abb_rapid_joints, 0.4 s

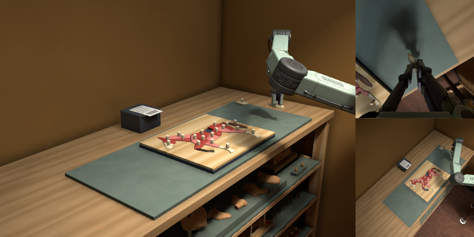R joints -53 108 74 112 66 97 -27, 643 -53 101, 0 0 -100, -60 -80 0, 9. Torso joints 586. Base. Camera -118 1448 617, 61 -71 -34, -76 -65 0
MoveAbsJ [-53.1,108.4,73.7,112.4,66.5,97.4,-26.7], vmax, fine, tool0;
g_MoveTo 9.4;
Set_torso [586.3];
Set_base [0.0,0.0,0.0];

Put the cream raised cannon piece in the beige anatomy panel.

MoveAbsJ [-67.7,104.7,72.1,111.4,69.0,100.9,-17.6], vmax, fine, tool0;
g_MoveTo 0.0;
Set_torso [587.5];
Set_base [-0.1,0.1,0.0];
